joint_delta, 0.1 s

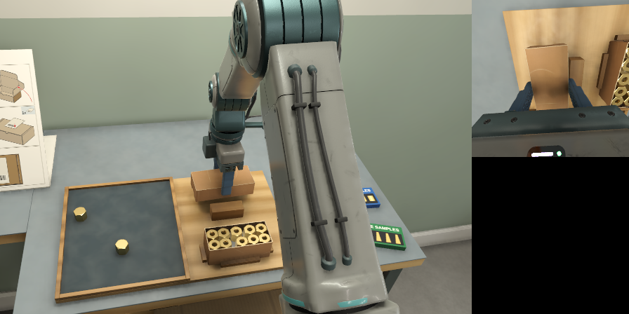R joints -1 44 -5 96 5 41 82, 608 -24 871, 1 0 -100, -100 -2 -1, 58. Torso joints 534. Base. Camera -36 171 1509, 72 -25 -65, -25 -96 9

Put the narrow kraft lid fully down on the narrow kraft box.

R505434508611486456518496 B500500500
